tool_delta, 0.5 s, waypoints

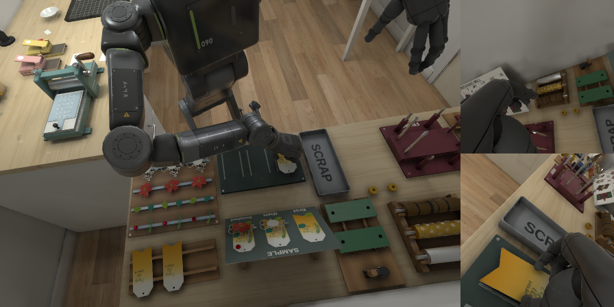R 117 707 396, 0 100 0, 99 0 13, 24, tips 15 20 124, 15 73 125, 6 45 65, -10 42 57, -22 42 52. L 296 347 423, 0 100 0, -49 0 87, 96, tips 15 12 123, 21 -106 124, 4 -106 125, -13 -107 122, -28 -104 102. Base. Camera 747, -8 86 50, 100 9 0

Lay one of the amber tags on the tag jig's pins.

R498499503500506500485t500504500i500496499m500500500r500500500l500500500 L500500500 B500500500
